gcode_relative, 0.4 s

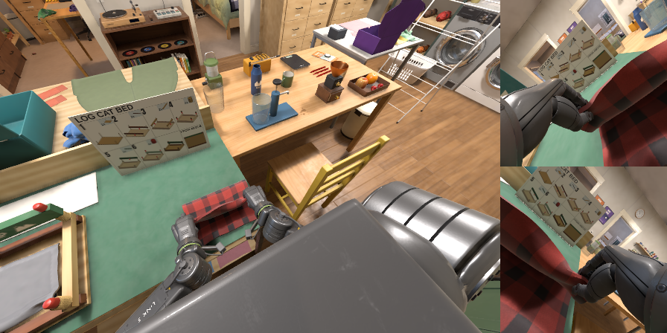R 367 -153 902, 46 0 -89, 89 0 46, 8, tips 12 21 104, 18 42 105, 3 40 106, -11 39 103, -23 40 92. L 370 58 904, 45 0 -89, -89 0 -45, 4, tips 15 -32 103, 19 -48 107, 4 -50 105, -10 -43 100, -23 -40 92. Base. Camera 114 -34 1515, 50 -26 -83, -47 -88 0

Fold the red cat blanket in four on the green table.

T1 G91 G1 X-6.3 Y0.8 Z-3.2 A-0.1 B-0.7 C0.0 S0.0
T2 G91 G1 X-5.9 Y0.9 Z-3.7 A0.1 B-0.5 C-0.1 S0.0
T2 M100 (middle) -0.4 1.2 -0.2
